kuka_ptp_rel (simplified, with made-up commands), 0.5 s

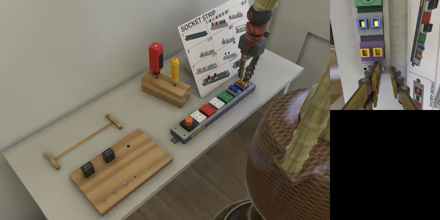R joints 12 16 49 96 1 18 -119, 483 -96 53, 1 0 -100, 96 28 1, 21. Torso joints 260. Base. Camera -268 649 879, 62 -31 -72, -44 -90 0

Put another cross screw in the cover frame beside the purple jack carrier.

PTP_REL {A1 -4.73, A2 -6.24, A3 -2.29, A4 4.14, A5 -0.29, A6 4.38, A7 5.01}
